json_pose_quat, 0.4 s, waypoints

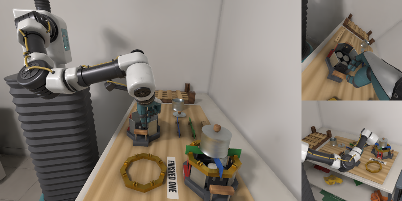R 438 -463 116, 2 9 -100, 41 91 9, 17, tips 15 31 124, 24 63 125, 6 63 125, -10 40 66, -21 39 60. Base. Camera 353 -969 391, 19 92 -35, 98 -20 1
{"arm": {"position": [0.438, -0.463, 0.116], "rotation": [0.001, -0.208, -0.977, -0.048], "gripper": 0.017, "thumb": [0.015, 0.031, 0.124], "index": [0.024, 0.063, 0.125], "middle": [0.006, 0.063, 0.125], "ring": [-0.010, 0.040, 0.066], "little": [-0.021, 0.039, 0.060]}, "base": [0.000, 0.000, 0.000]}

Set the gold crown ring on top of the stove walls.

{"arm": {"position": [0.458, -0.534, 0.116], "rotation": [0.002, -0.450, -0.893, -0.020], "thumb": [0.014, 0.030, 0.123]}}
